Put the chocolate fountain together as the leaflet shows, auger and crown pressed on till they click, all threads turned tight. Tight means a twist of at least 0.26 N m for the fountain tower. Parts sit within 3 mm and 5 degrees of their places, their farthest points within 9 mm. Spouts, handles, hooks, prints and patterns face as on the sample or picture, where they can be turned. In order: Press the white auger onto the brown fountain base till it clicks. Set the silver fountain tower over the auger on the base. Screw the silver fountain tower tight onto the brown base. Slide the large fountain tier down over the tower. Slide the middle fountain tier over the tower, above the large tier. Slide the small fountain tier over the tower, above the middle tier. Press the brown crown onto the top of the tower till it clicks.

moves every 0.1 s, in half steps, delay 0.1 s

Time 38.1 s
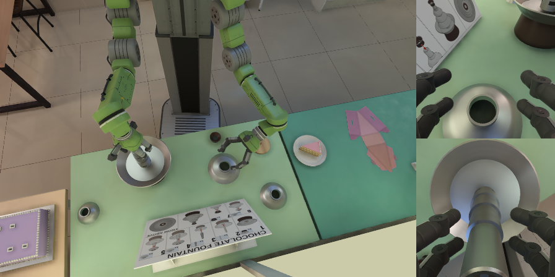C567 R438699324500600500406500534052t519466646i518534646m482534647r482467647e430655398 L527729326428550453445500584075t519546647i518455647m482454647r482546647e533681421

R500498502500434500500t500504500i500495500m500495500r500505500
R500498502500458500500t500504500i500495500m500495500r500505500
Rt500504500m500495500r500506500
Rt500504500i500496500m500495500r500506500
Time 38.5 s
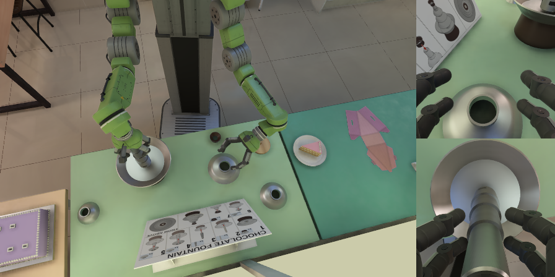C567 R438699324500600500400500497041t519471646i518528646m482528647r482473647e430653399 L527729326428550453446500584075t519546647i518455647m482454647r482546647e533681421

R500498502498508500500t500504500i500496500m500495500r500506500
R500500502498548500500t500504500i500496500m500495500r500506500
R500500502500590500500t500504500i500496500m500495500r500506500
R500498502500612500500t500504500i500496500m500495500r500506500
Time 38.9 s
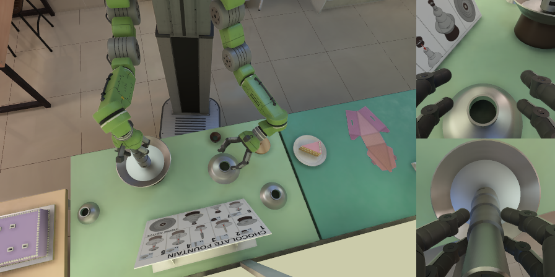C567 R438699324500600500402500519031t519476646i518524646m482522647r482480647e430654399 L527729326428550453446500584075t519546647i518455647m482454647r482546647e533681421

R498500501500616500500t500504500i500496500m500495500r500506500
R498500501500616500500t500504500i500496500m500495500r500500499
R498500501500618500500t500504500i500496500m500495500r500499499
R498500501500618500500t500499500i500501500m500499499r500502499e501506496
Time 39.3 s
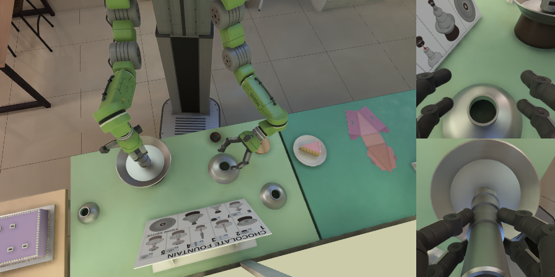C567 R438699324500600500447500585023t519481646i518520646m482517647r482483647e430658398 L527729326428550453446500584075t519546647i518455647m482454647r482546647e533681421

R498500501500618500500t500503499i500496499m500495498r500509498e500498500
R498500501500616500500t500505498i500493498m500491497r500512497e500496500
R498500501500618500500r500510497e500500498
R497498503500618500500i500493498m500491497e500500498
